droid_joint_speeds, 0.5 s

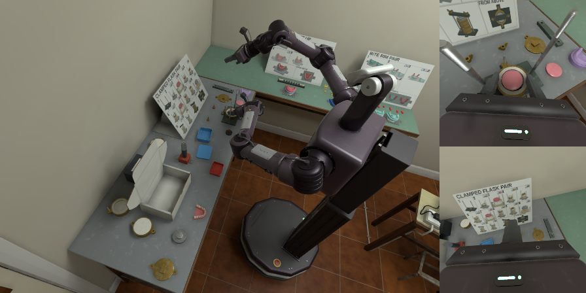R joints 106 33 -75 84 -75 -20 -56, 685 -111 388, 75 17 -64, 22 -98 0, 0. L joints 67 -3 -86 66 -36 -60 -65, 628 -155 56, 76 -10 -64, -14 -99 0, 59. Torso joints 679. Base. Camera 77 768 1039, 35 -52 -78, -77 -64 8

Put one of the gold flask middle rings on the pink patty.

[0.00, 0.00, 0.00, 0.00, 0.00, 0.00, 0.00, 1.00, -0.28, -0.02, 0.64, 0.53, -0.73, -0.68, 0.20, 0.20, 0.000, 0.000, 0.000, 0.000]
